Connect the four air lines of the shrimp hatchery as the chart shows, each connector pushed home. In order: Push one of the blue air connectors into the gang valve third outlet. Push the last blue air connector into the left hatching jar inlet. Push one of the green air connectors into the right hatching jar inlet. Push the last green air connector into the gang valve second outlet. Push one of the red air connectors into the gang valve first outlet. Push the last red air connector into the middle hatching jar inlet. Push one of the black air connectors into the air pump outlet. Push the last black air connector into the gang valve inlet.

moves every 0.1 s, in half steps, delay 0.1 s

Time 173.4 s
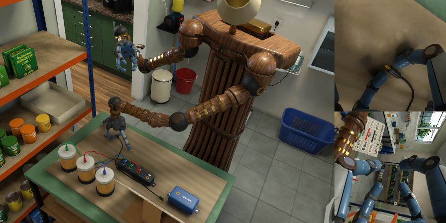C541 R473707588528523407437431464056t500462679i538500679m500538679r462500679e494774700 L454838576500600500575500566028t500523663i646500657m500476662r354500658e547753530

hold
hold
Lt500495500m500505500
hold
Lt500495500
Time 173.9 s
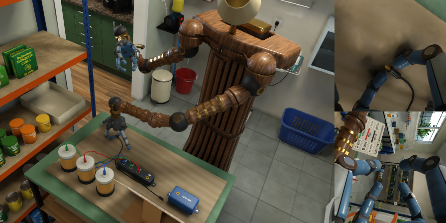C541 R473707588528523407437431464056t500462679i538500679m500538679r462500679e494774700 L454838576500600500575500566021t500520663i646500657m500479663r354500658e548753530

Lt500495500m500505500
hold
Lt500495500m500504500
Lt500495500m500505500
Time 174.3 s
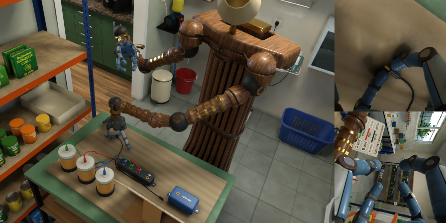C541 R473707588528523407437431464056t500462679i538500679m500538679r462500679e494774700 L454838576500600500575500566012t500514662i646500657m500483662r354500658e548753530

Lt500501500m500501500
Lt500499498i498500502m500504497r501500501
Lt500496496i493500506m500508494r504500504
Lt500492495i493500506m500511492r508500507
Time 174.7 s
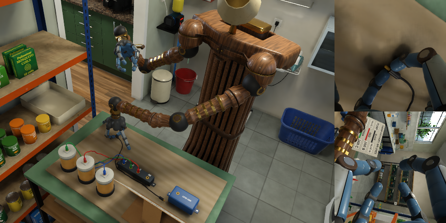C541 R472708588528523407437431464056t500462679i538500679m500538679r462500679e494774700 L455838576500600500575500566009t500514662i644500659m500485662r355500659e548753530

Lt500493495i492500506m500510493r509500507
Li492500506r508500507
Li492500506r508500506
Li492500506r508500506
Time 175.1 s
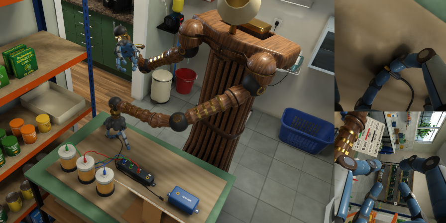C541 R473707588528523407437431464056t500462679i538500679m500538679r462500679e494774700 L455838576500600500575500566008t500513662i638500664m500485661r362500664e548753530

Li492500506
hold
L504498500i492500506r508500506
L504490498
L504480498i492500505
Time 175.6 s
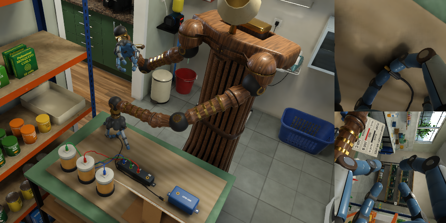C541 R472708588528523407437431464056t500462679i538500679m500538679r462500679e494774700 L455837576500600500575500566008t500513662i633500668m500485661r366500668e548752529

L502472500
L504460498500502502500i495500503r502500501
L510448497500508502500i493500504e496480479
L519446490500520504500e504482464
